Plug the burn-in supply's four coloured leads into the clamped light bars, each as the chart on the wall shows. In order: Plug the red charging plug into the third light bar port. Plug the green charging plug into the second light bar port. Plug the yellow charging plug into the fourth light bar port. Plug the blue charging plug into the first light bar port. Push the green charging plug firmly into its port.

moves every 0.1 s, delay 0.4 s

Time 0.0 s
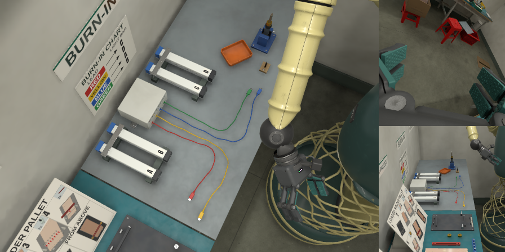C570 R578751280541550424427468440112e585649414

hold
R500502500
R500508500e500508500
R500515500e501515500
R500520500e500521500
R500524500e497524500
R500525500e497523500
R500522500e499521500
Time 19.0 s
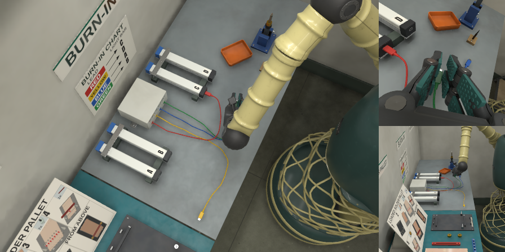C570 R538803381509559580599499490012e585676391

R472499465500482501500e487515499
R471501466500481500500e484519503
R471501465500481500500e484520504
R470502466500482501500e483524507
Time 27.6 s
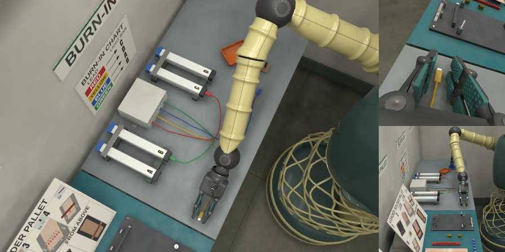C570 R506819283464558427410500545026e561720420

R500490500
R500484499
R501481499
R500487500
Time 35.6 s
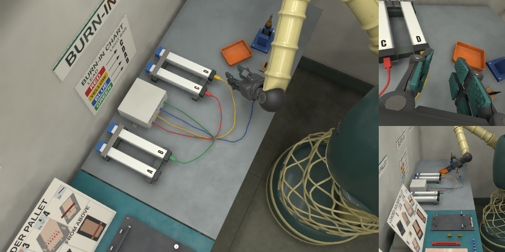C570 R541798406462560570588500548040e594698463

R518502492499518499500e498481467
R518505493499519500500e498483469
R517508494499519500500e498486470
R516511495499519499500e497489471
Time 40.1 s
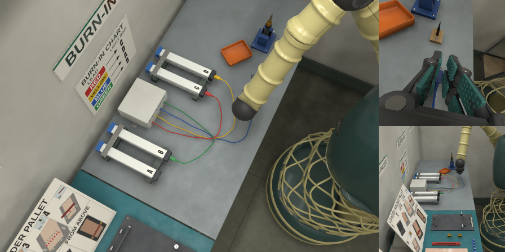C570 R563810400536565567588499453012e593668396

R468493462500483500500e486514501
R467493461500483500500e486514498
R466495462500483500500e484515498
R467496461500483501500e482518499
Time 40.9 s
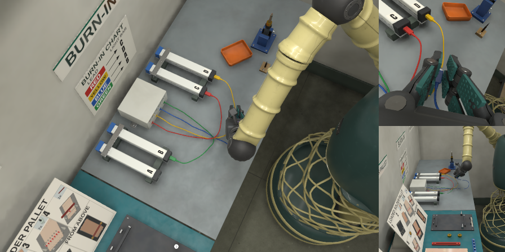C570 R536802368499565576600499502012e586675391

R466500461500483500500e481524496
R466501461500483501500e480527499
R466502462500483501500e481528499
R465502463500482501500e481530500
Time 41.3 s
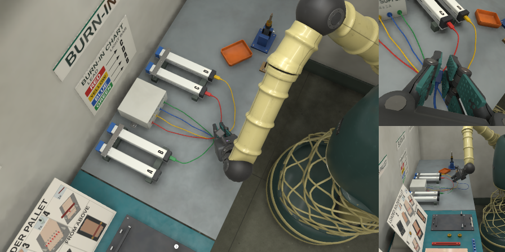C570 R523801353482565574597500524012e578684389

R465503462500482501500e481532501
R464504463500483501500e480537503
R463505465499483501500e483533499
R465507470499482501500e485531502
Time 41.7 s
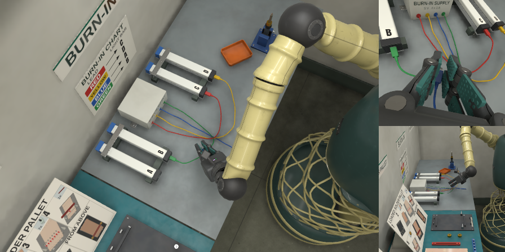C570 R508801336465565567588499547012e570695387

R468508474500482501500e488527504
R472509483500482501500e493517505
R477510489500483501500
R484508495499486501500
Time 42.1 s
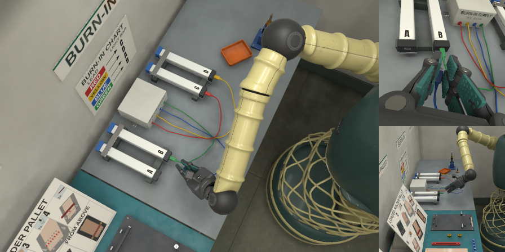C570 R490803317447565555572499570012e561710387

R490507500499490500500
R495505502500494500500
hold
hold
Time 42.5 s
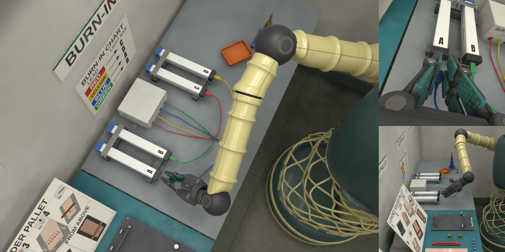C570 R479806310435565540552499585012e558719388

hold
R496500504
R492501506
R492501506
R493500504
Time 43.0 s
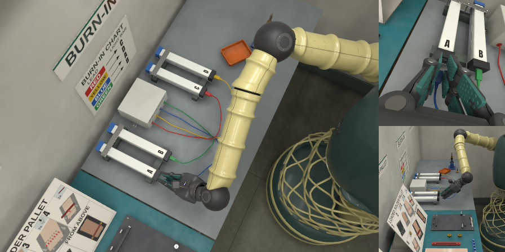C570 R477808310432565535545500589012e557719391

R495499502
R497500501
R498500501
R498500502
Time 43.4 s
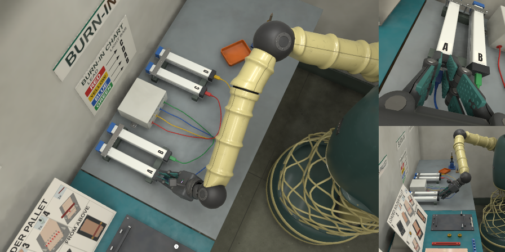C570 R474808312432565535546500589012e557720392

R495500503
R493500504
R491500505
R490500505
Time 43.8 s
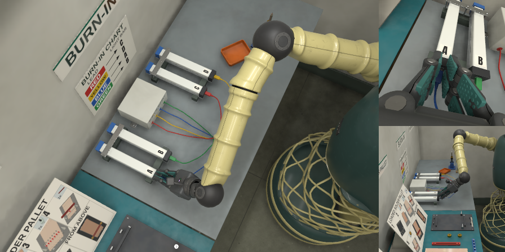C570 R473808313432565535546500589012e557720393

R491500505
R495500503
R498500501
R501500500
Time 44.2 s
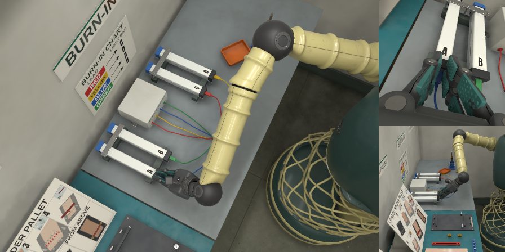C570 R472808313433566535546499589012e557721393

R502500499
hold
hold
R501500500500501499520
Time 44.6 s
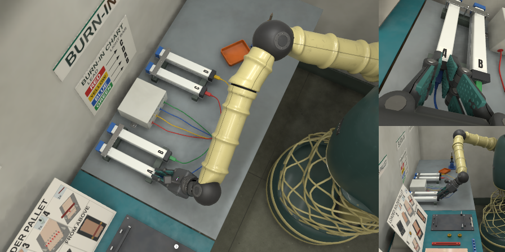C570 R471808314433566535546500589012e557721393

hold
R501500500500500500500
hold
R504496498500500500528
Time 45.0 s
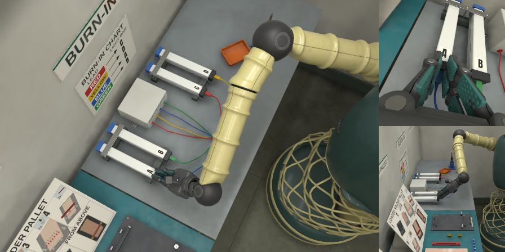C570 R471808314432565535546500589012e557721393

R510489495
R518479490
R526469486
R529464485
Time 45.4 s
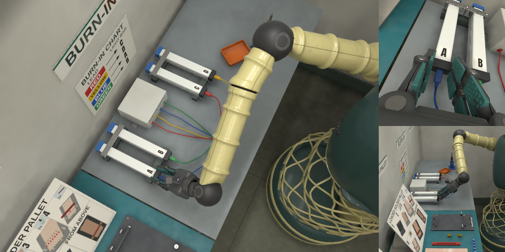C570 R472808314432565535546500589035e557721393

R529463485
R524468488
R516476492
R509486495
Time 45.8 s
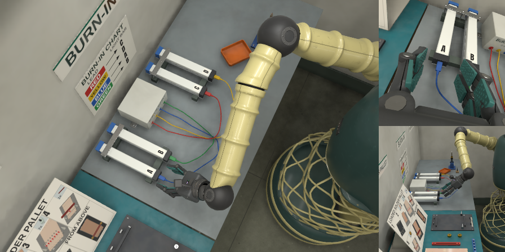C570 R481798309432565535546500589060e559715392

R503494498
hold
hold
hold
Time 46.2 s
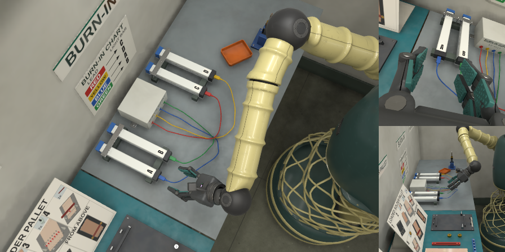C570 R490785304432565535546500589060e564706392

R500505509500500501485
R499512520500500502470
R497520533501500503500
R496527541502500503500
R494530542502500503500
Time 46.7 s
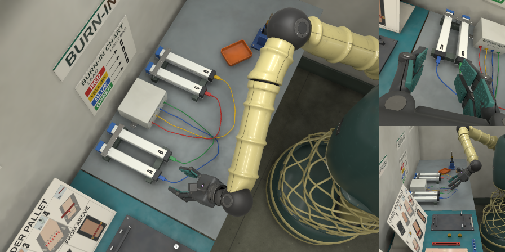C570 R491785304432565535546500589060e564705391

R491530537502500503500
R490524526502500503500
R491517515
R496509506
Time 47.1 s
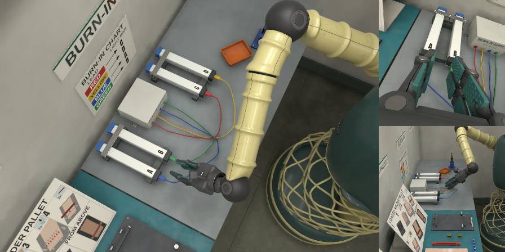C570 R489793317430561536546500589030e564706400

R499502502
hold
hold
R497504501500500500494
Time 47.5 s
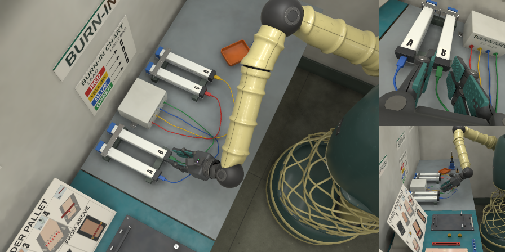C570 R485804329427558537546500589030e562711406

R494508502
R493509503
R494507503
R497504502
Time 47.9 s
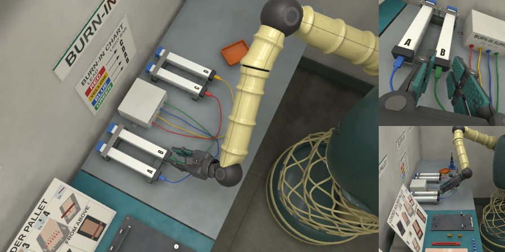C570 R485804330427558537546500589030e562711407

R498502501
hold
hold
R500499500500500501476
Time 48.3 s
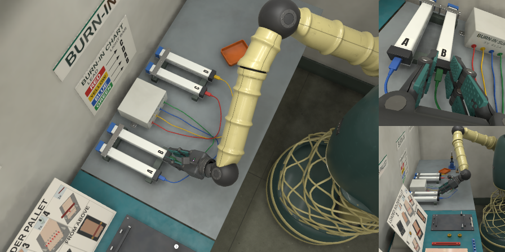C570 R482808331427558538546500589024e561713407

hold
hold
hold
hold
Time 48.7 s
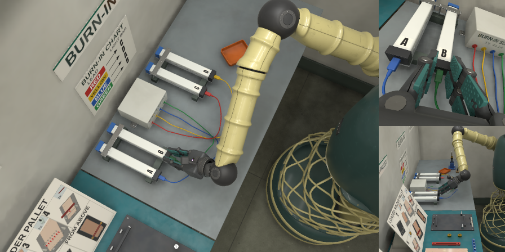C570 R481808331427558537546500589024e561714407

R498500501
R496500502
R495500503
R493500504
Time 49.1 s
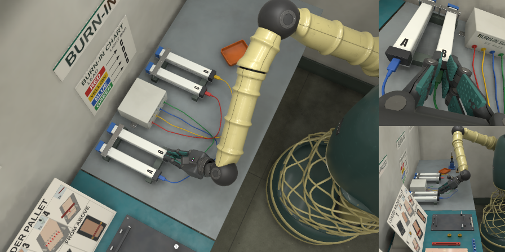C570 R481808331427557537546500589012e561714407

hold
R494500503
R496500502
R499500500e501496495
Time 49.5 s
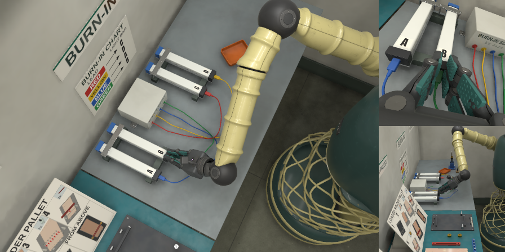C570 R481808331428558537546500589012e561714407

hold
R499500500
hold
R499500501
hold
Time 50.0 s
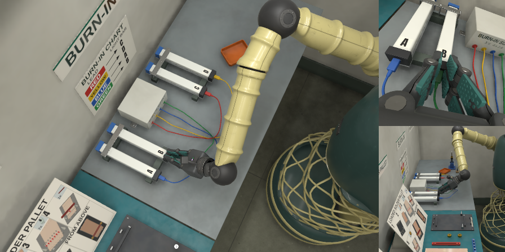C570 R481808331427558537546500589012e561713407

R501500500
R502500499
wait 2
R502500499500500499520
hold
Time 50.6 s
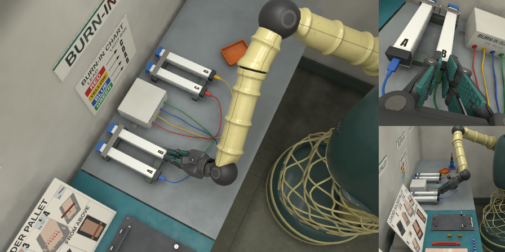C570 R481808331427557537546500589012e561713406

hold
hold
R504496498500500500528
R510489495
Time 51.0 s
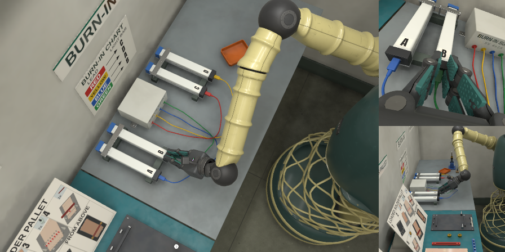C570 R482808331427557537545500589020e561713406

R518479490
R525470487
R529464485
R529463485
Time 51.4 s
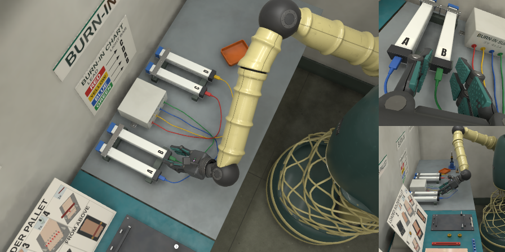C570 R483807330427557537545500589055e561712406

R524468487
R516476491
R509486495
hold
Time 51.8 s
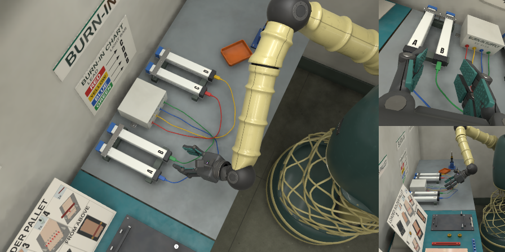C570 R493795325427557537545500589060e565704405

R501499499
R500500500
hold
hold
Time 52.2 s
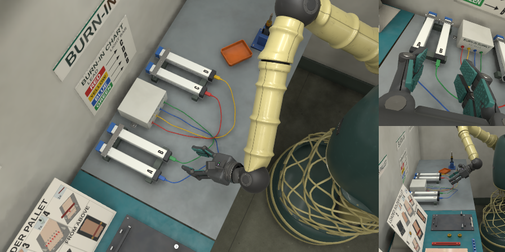C570 R501784321427557537545500589060e569697404

hold
hold
hold
hold
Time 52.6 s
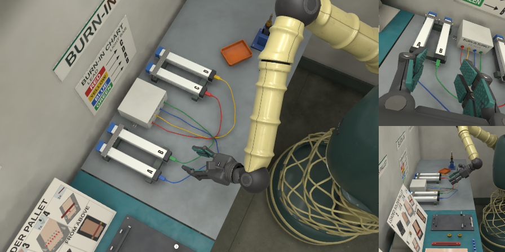C570 R501784321427557537546500589060e569697404

hold
hold
hold
hold
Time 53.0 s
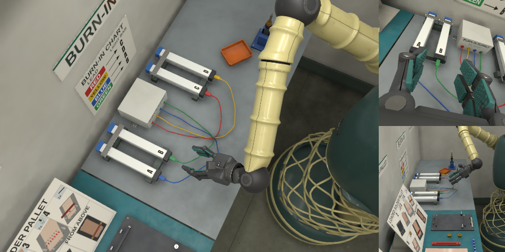C570 R501784321427557537546500589060e569697404

done
